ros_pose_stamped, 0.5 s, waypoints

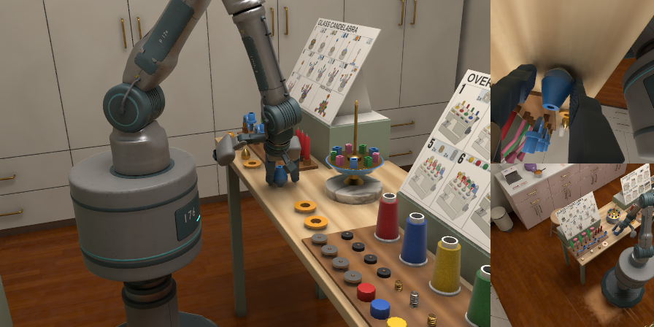R 357 131 784, -25 44 -86, -88 -48 1, 53. Base. Camera 738 -1107 1330, -32 88 -36, 94 33 -5
pose: {position: {x: 0.3571, y: 0.1305, z: 0.7845}, orientation: {x: -0.829, y: 0.495, z: 0.226, w: 0.129}}
gripper: {position: 0.0530}
base: {forward: 0.0000, left: 0.0000, turn_left: 0.000}

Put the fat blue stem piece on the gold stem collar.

pose: {position: {x: 0.3575, y: 0.1305, z: 0.7829}, orientation: {x: -0.829, y: 0.494, z: 0.227, w: 0.130}}
gripper: {position: 0.0340}
base: {forward: 0.0003, left: -0.0002, turn_left: 0.000}
